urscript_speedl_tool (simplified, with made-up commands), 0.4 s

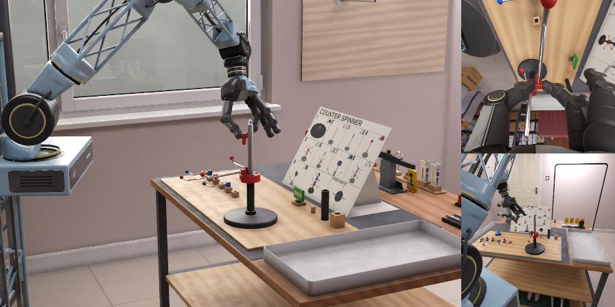R 35 462 2192, 10 93 -37, 97 0 25, 8, tips 0 -16 175, 30 96 176, 0 15 177, -30 99 175. Base. Camera 702, 0 24 97, 100 1 0

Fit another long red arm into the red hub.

speedl(in_tool([-0.184, 0.053, 0.071, 0.55, 0.00, 1.38]), a=5)
rq_move(255)
set_thumb([0.000, 0.000, 0.000])
set_index([0.000, 0.000, 0.000])
set_middle([0.000, 0.000, 0.000])
set_ring([0.000, 0.000, 0.000])
set_base([0.000, 0.000, 0.000])
